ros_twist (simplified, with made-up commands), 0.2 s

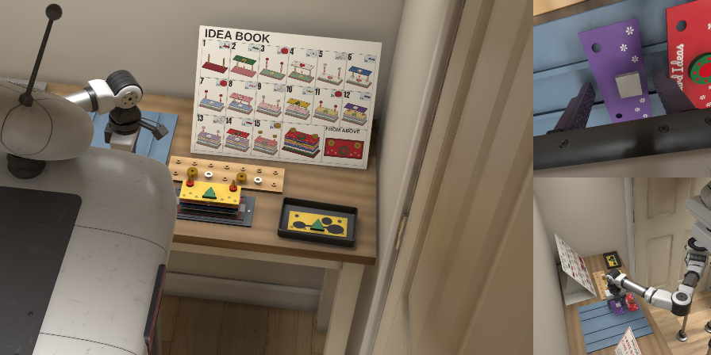R 723 -20 24, 0 0 -100, -100 1 0, 73. Base. Camera -738 -356 1434, 72 1 -69, 8 -99 7

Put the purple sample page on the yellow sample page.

twist: {linear: {x: 0.000, y: 0.000, z: 0.000}, angular: {x: 0.00, y: 0.00, z: 0.00}}
gripper: {position: 0.050}
cmd_vel: {linear: {x: 0.000, y: 0.000}, angular: {z: 0.00}}
